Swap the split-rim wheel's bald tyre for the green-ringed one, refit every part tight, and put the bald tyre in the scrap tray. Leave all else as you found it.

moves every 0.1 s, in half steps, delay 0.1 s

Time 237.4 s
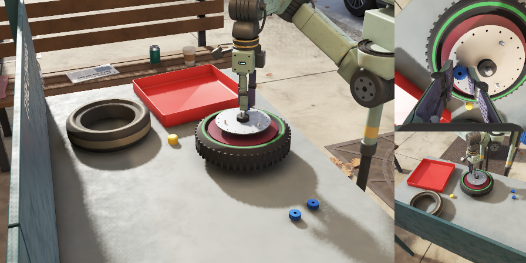C529 R526632526500600500461500408023e565589605

R500500502502624500500e502498500
R500500502500620500500e506490499
R500500500500612500500e504494499
R500500500500572500500
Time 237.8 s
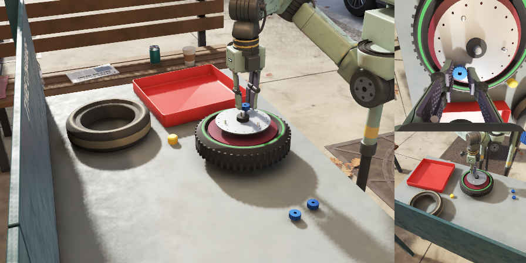C529 R525632526500600500404500473023e566588605

R502500500500526500500
Re498502501
hold
hold
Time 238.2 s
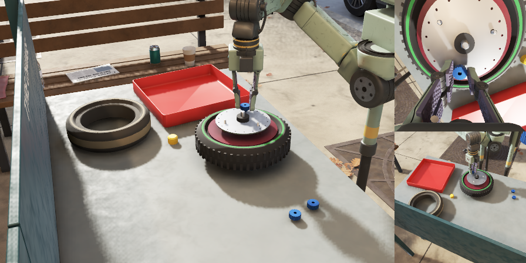C529 R525632526500600500400500505023e566588605

R502500500500450500510
R502500500500400500508
R500500500500378500500e457564498
R500500500500378500500e472538496
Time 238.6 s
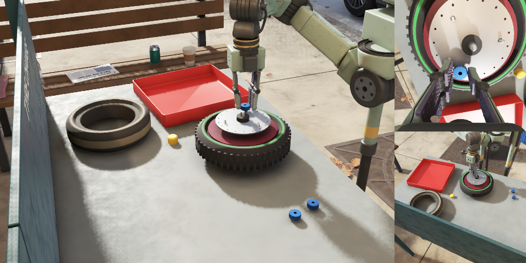C529 R526632526500600500405500470028e562593606

R500500500500378500500e490514498
R500500500500380500500e494508499
R500500500500380500500e497502497
R500500500500378500500e504490499
